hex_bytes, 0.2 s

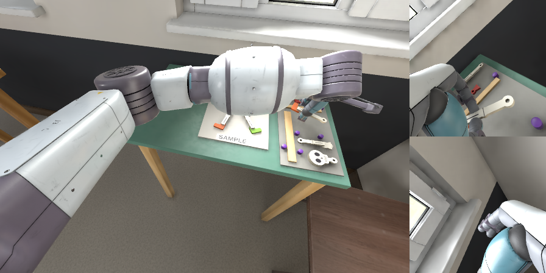R 540 156 374, -27 48 83, 94 32 12, 119, tips 21 -14 152, 30 130 154, 6 130 154. L 333 427 408, -3 100 8, -48 6 -88, 0, tips 25 -44 132, 27 -73 134, 9 -56 79. Base. Camera 474, 0 81 59, 100 0 0

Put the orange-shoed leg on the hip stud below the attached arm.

8008008008008008000008008008008008008008008008005E48A68007E7800691FF5800800800800800800800800800800800800
